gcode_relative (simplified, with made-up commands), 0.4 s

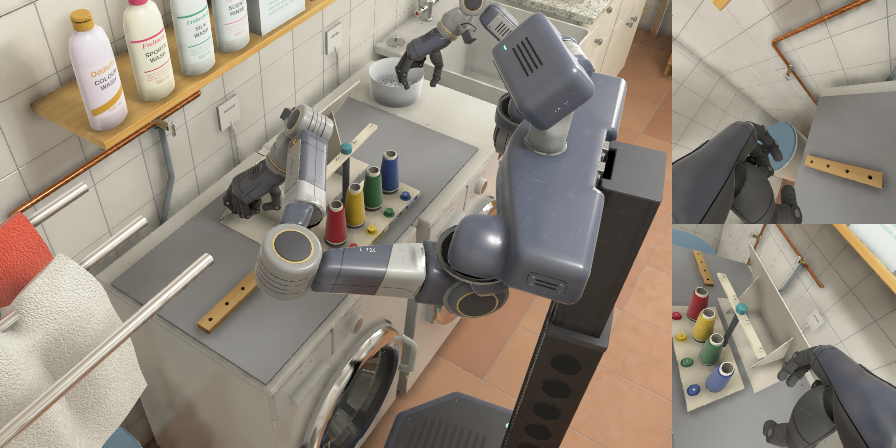R 375 -465 309, 0 1 -100, 91 42 0, 51, tips 16 14 124, 24 80 125, 6 80 126, -10 40 66, -21 39 60. L 537 109 301, 0 0 -100, -85 -53 0, 18, tips 17 -24 107, 17 -70 108, 6 -43 74, -10 -40 66, -21 -39 60. Base. Camera 7 955 1229, 28 -66 -70, -92 -39 0

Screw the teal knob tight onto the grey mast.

T1 G91 G1 X-7.8 Y-14.2 Z4.4 A-0.1 B-0.1 C5.5 S50.5
T2 G91 G1 X0.0 Y0.0 Z0.0 A0.0 B0.0 C0.0 S18.2
